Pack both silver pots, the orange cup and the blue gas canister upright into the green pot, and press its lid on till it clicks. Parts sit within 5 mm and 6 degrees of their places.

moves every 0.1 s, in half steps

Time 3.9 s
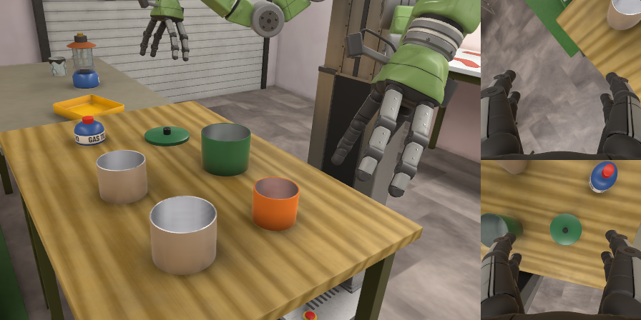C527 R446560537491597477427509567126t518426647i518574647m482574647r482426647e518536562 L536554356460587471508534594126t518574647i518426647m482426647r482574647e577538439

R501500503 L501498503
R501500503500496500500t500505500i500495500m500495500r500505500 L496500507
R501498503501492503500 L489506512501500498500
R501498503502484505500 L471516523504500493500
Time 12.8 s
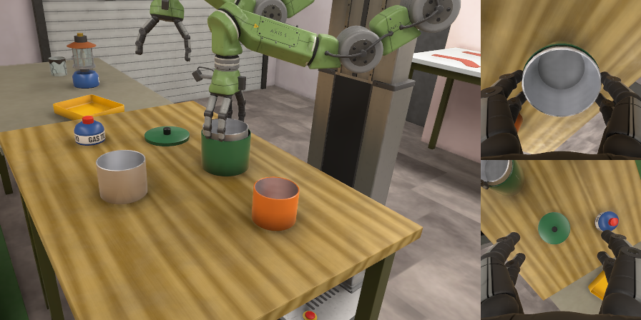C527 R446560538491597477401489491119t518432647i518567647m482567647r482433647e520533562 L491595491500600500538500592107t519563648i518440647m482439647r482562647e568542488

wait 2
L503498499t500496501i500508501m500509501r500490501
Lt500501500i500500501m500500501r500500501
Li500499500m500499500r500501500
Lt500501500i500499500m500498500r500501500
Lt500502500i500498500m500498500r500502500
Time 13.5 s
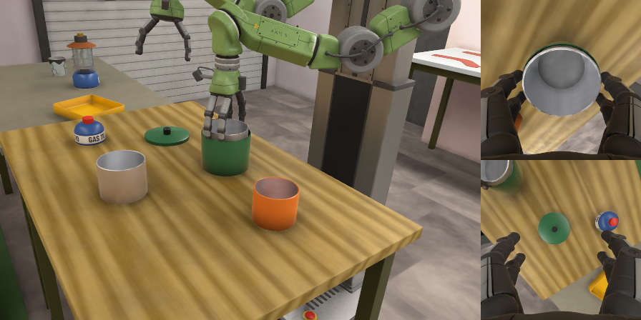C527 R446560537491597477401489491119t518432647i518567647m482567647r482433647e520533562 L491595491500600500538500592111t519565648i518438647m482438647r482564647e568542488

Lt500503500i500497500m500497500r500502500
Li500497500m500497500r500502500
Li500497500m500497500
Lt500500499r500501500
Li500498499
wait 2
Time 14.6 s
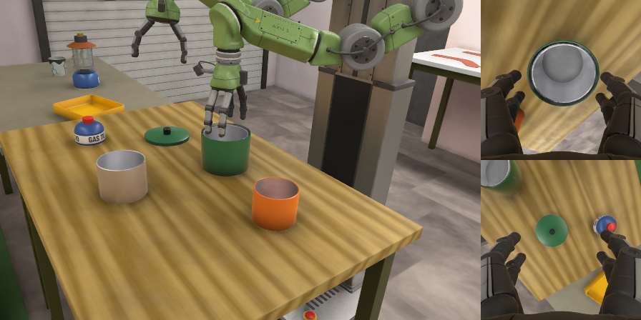C527 R442561532492597478402489486117t518433647i518566647m482566647r482434647e515533561 L493590489500600500538500592113t519565647i518435647m482434647r482565647e569541487

R455516416508478502500 L537486425i500504500m500504500r500496500
R453518408509476505500 L543502410t500499500m500504500
R457520405507476504500 L546508404t500499501i500506501m500506501r500495501
R464522404507476504500 L548508405t500501500i500501500m500501500r500499500
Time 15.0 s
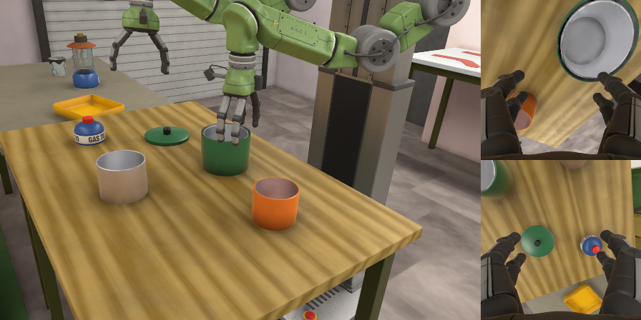C527 R432565513495599484406490468117t518433647i518566647m482566647r482434647e501533552 L501589470500600501538499592106t519561647i518440647m482439647r482561647e576541484

R472526402508474502500e452488446 L547508407t500499500i500504500m500503500r500497500
R480530400508474502500 L545508406t500494501i500510501m500510501r500490501
R489532400505476503500 L546508404t500499500i500501500m500502500r500499500
R498536401505476503500 L545508406t500501499i500495499m500497499r500503499
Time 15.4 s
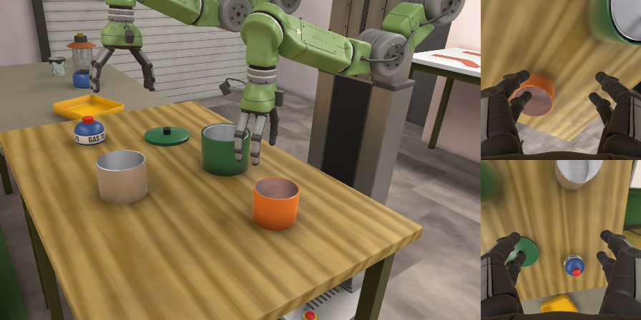C527 R427572491497599490414492450117t518433647i518566647m482566647r482434647e491530539 L511591449500600501538499592095t519558648i518447647m482446648r482555648e579543482

R507540401506474501500 L541508413
R515542403506474501500 L537508425r500504499
R525544406506474501500 L527504447i500498500m500498500
R532544410505476498500 L517500469
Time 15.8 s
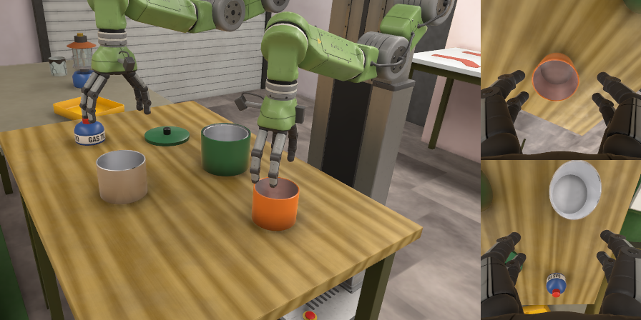C527 R429582470498600496425496434117t518433647i518566647m482566647r482434647e486528525 L519593432500600501538499592105t519561646i518439646m482440646r482560647e579544479

R531542419505478498500 L510500487
R530538430503480499500e493472446
R524528449500484500500
R516516470500490500500
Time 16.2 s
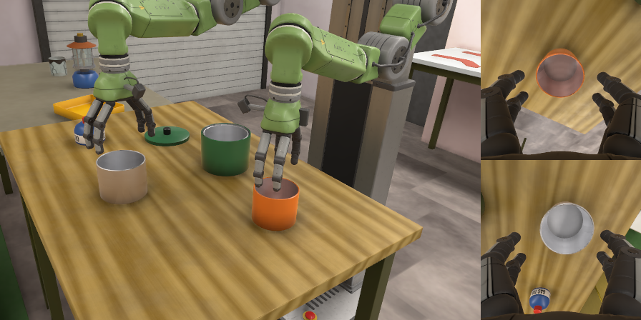C527 R435590454500600500436500423117t518433647i518566647m482566647r482434647e485522513 L520593430500600500538500592105t519561646i518439646m482439647r482561647e579544478

R509508489
R503500499
hold
hold
